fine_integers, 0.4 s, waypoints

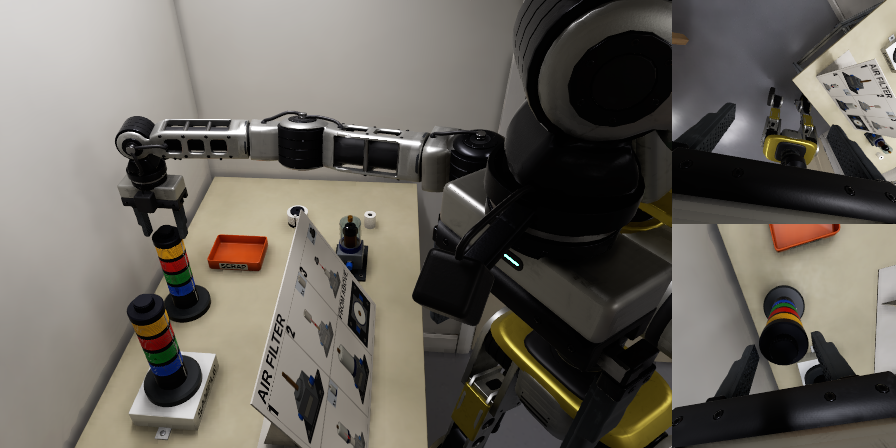R 486 -603 1020, 0 0 -100, -79 61 0, 64. L 382 132 1372, 0 0 -100, 0 -100 0, 110. Base. Camera 575 255 1655, -38 -68 -62, -86 51 -3
48598,-60345,101957,-13863,28179,-21,6369,38165,13187,137183,31409,15,3,11000,0,0,0

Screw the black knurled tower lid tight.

48639,-60348,101927,-24720,19364,-2,6369,38126,13196,137193,31410,20,1,11000,-75,0,-1
